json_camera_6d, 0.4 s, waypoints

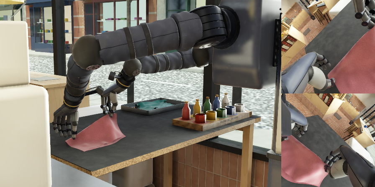R -123 84 1526, 1 99 15, -81 -8 58, 0, tips 15 43 122, 21 56 124, 4 59 125, -13 55 121, -28 56 109. L -265 155 1429, 2 99 14, 57 10 -82, 36, tips 15 -21 125, 21 -72 125, 4 -72 125, -12 -73 122, -28 -75 109. Base. Camera 430, 0 -99 -17
{"right": {"position": [-0.123, 0.084, 1.526], "rotation": [-0.583, 0.128, -0.802, -0.812, -0.085, 0.577], "gripper": 0.000, "thumb": [0.015, 0.043, 0.122], "index": [0.021, 0.056, 0.124], "middle": [0.004, 0.059, 0.125], "ring": [-0.013, 0.055, 0.121], "little": [-0.028, 0.056, 0.109]}, "left": {"position": [-0.265, 0.155, 1.429], "rotation": [0.824, -0.092, 0.559, 0.566, 0.101, -0.818], "gripper": 0.036, "thumb": [0.015, -0.021, 0.125], "index": [0.021, -0.072, 0.125], "middle": [0.004, -0.072, 0.125], "ring": [-0.012, -0.073, 0.122], "little": [-0.028, -0.075, 0.109]}, "base": [0.000, 0.000, 0.000]}

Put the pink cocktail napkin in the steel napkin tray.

{"right": {"position": [-0.121, 0.079, 1.522], "rotation": [-0.583, 0.129, -0.802, -0.813, -0.095, 0.575], "gripper": 0.000, "thumb": [0.016, 0.045, 0.121], "index": [0.021, 0.054, 0.124], "middle": [0.004, 0.059, 0.125], "ring": [-0.013, 0.055, 0.121], "little": [-0.028, 0.056, 0.109]}, "left": {"position": [-0.265, 0.155, 1.429], "rotation": [0.824, -0.092, 0.559, 0.566, 0.101, -0.818], "gripper": 0.036, "thumb": [0.015, -0.021, 0.125], "index": [0.021, -0.072, 0.126], "middle": [0.004, -0.072, 0.125], "ring": [-0.012, -0.073, 0.122], "little": [-0.028, -0.075, 0.109]}, "base": [0.000, 0.000, 0.000]}
